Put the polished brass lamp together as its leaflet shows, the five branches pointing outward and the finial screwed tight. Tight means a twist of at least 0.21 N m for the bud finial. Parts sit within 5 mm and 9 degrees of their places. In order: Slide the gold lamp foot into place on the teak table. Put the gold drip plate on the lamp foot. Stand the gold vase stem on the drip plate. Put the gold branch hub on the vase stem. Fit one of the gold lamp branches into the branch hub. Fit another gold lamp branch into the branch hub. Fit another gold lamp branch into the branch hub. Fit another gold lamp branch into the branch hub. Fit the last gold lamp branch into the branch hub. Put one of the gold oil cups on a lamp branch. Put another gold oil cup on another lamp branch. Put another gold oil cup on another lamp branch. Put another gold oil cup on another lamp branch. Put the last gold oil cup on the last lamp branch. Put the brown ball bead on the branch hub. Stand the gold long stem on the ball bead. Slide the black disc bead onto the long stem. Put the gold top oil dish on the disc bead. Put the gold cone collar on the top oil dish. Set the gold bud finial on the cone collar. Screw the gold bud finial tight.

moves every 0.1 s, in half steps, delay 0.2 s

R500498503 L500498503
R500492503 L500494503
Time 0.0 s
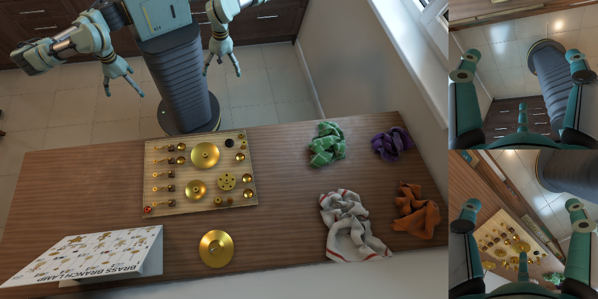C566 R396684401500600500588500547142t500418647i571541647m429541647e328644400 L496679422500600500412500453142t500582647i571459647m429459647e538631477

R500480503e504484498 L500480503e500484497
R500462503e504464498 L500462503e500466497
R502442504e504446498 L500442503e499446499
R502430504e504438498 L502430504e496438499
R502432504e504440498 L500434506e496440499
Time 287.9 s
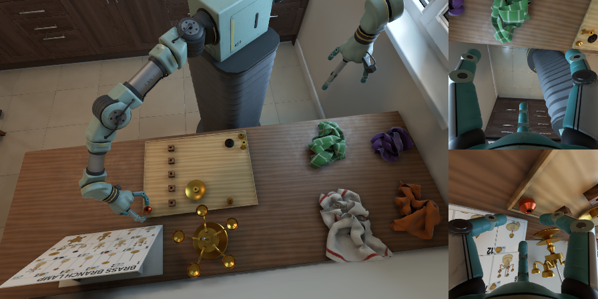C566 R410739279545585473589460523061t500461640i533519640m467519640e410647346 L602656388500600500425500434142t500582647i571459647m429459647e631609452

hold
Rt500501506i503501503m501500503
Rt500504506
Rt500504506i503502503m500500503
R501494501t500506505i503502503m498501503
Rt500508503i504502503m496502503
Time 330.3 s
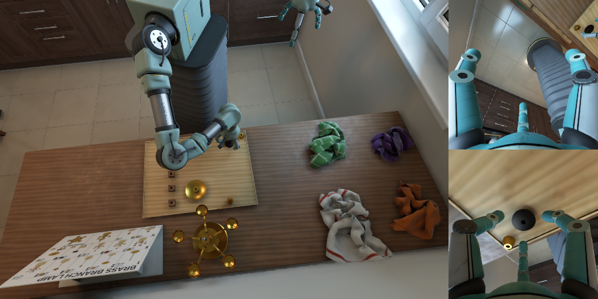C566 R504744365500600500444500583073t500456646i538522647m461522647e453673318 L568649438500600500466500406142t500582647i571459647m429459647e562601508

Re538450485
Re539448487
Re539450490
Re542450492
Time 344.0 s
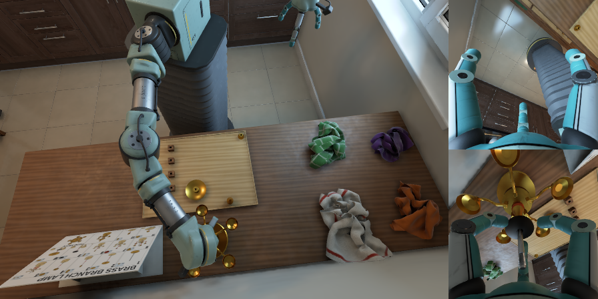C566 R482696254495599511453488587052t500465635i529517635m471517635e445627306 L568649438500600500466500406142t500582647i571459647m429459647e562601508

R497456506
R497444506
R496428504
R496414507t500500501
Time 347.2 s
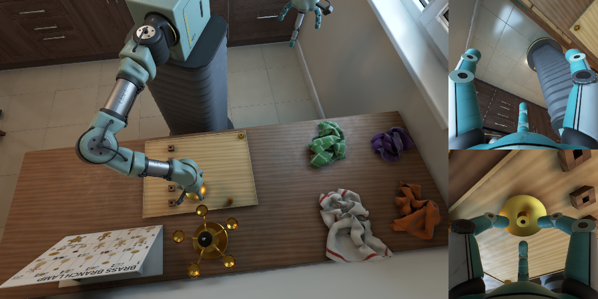C566 R465742306500600500444500583051t500466635i529517635m471517635e413635310 L568649438500600500466500406142t500582647i571459647m429459647e562601508

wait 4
R500496500
hold
hold
hold
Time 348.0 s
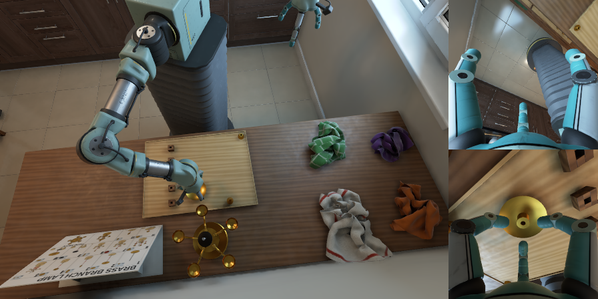C566 R465742306500600500444500583051t500466635i529517635m471517635e413635310 L568649438500600500466500406142t500582647i571459647m429459647e562601508

R500498503t500500499i500500499m501499499
R499508501t500505497i496498498m504497498
R499518501
R499530501i496498499m504498499
R500534500m502499499e532512494
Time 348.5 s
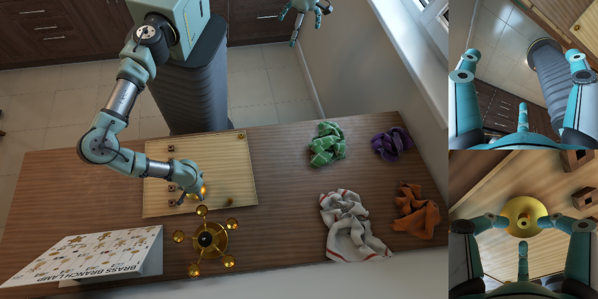C566 R465743305500600500444500583047t500469634i527516634m473515634e414636310 L568649438500600500466500406142t500582647i571459647m429459647e562601508

R499532501e528514496
R499526501t500498500i497498498m503498498e521516498
R499516504t500501500i500500499m500501500
R499506504t500501500m499500500
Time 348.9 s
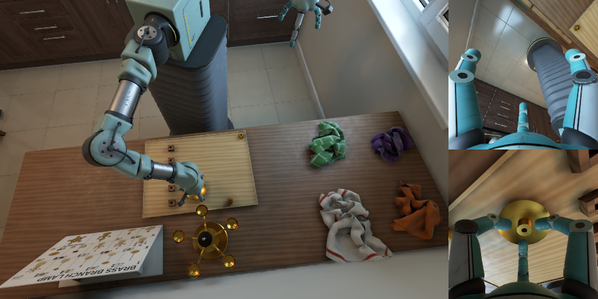C566 R465749305500600500444500583041t500471632i525514633m475514632e418637309 L568649438500600500466500406142t500582647i571459647m429459647e562601508

Ri501501501m499501501
hold
hold
Rt500505500i496497500m504497500
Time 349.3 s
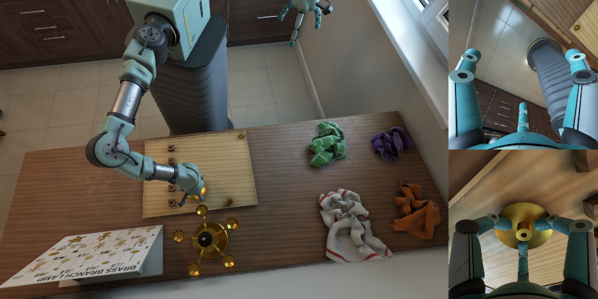C566 R465750305500600500444500583041t500472632i525515633m475514633e419638309 L568649438500600500466500406142t500582647i571459647m429459647e562601508

hold
Rt500505500i496497500m504497500
Rt500503500i496498500m505498500
Rt500502500i495498500m505498500
Rt500503500i495498500m505498500
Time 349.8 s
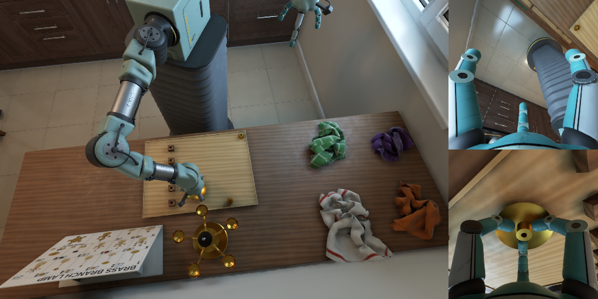C566 R465750305500600500444500583030t500477632i520511633m480511633e419638309 L568649438500600500466500406142t500582647i571459647m429459647e562601508

Rt500503500i496497500m504497500
Rt500504500i500499500m500499500
Rt500504500i500500499
Rt500499500i498499499m502499499
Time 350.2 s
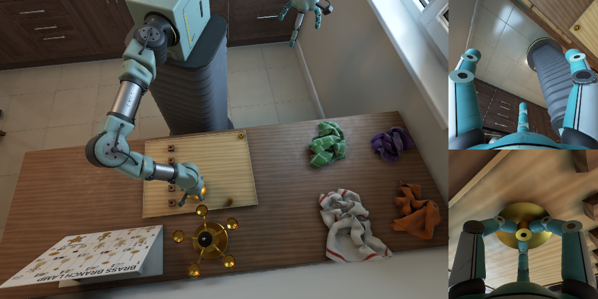C566 R465750305500600500444500583023t500481633i517510633m483509633e418638309 L568649438500600500466500406142t500582647i571459647m429459647e562601508

Rt500501498i493496496m507496496
Rt500505496i489494493m511494493
Rt500507495i488493492m512493492
Rt500507496
Ri489495493
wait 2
R500484503
R500470503
R499454501
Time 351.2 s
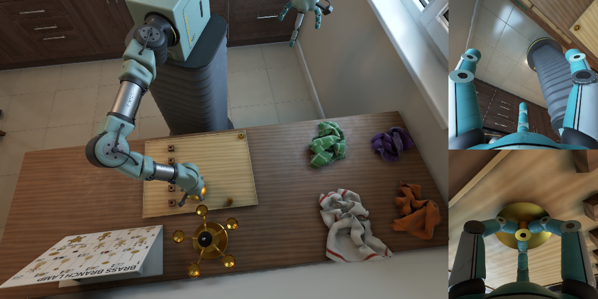C566 R465751305500600500444500583020t500482632i516508632m484508632e418638309 L568649438500600500466500406142t500582647i571459647m429459647e562601508

R497442503
R497426503
R501410501
R505394494
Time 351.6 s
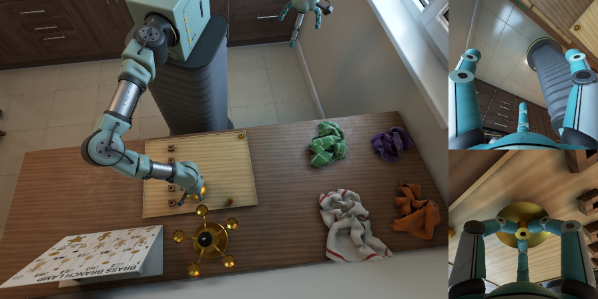C566 R465744305500600500444500583020t500482632i515508632m484508633e413636310 L568649438500600500466500406142t500582647i571459647m429459647e562601508

R511380485
R521374471500502500500
R529372459500504500500
R536374449
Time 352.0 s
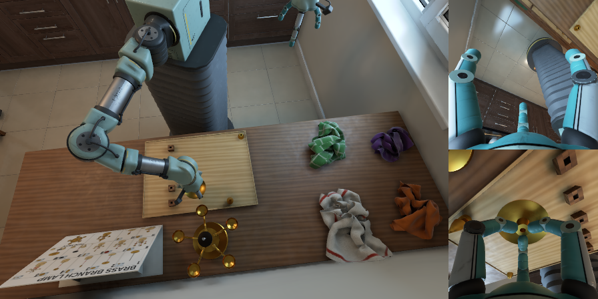C566 R466728303500600500444500583019t500482632i515508632m485508633e405633313 L568649438500600500466500406142t500582647i571459647m429459647e562601508

R540376444500506500500
R541376443
R541376443500506500500
R541376443500506500500
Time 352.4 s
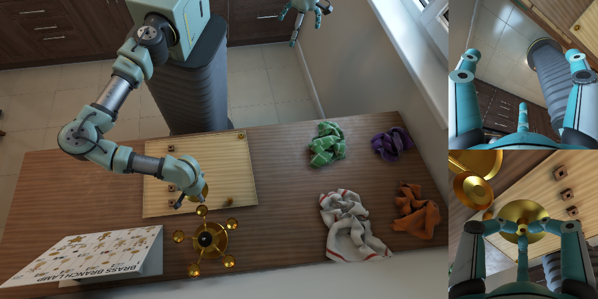C566 R472708295500600500446500584019t500482632i515508632m485508633e406631312 L568649438500600500466500406142t500582647i571459647m429459647e562601508

R542376441500506500500
R542378441500506500500
R542384438
R542404430500506500500
